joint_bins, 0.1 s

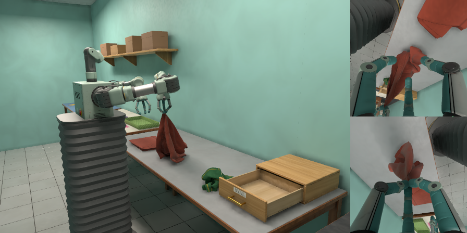R joints 101 28 -88 106 -119 109 97, 484 -83 372, 10 5 -99, -59 80 -2, 0, tips 0 -7 142, 8 3 142, -6 2 142. L joints 88 51 -79 116 -114 102 94, 453 187 335, 5 -26 -96, 50 84 -20, 60, tips 0 38 146, 33 -19 147, -33 -19 147. Torso joints 495. Base. Camera -366 -1632 691, 51 84 -20, 85 -52 -3

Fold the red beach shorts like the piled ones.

134 129 129 127 130 130 122 47 128 128 128 128 128 128 128 128 128 123 133 132 128 132 121 126 107 128 128 128 128 128 128 128 128 128 128 128 128 128
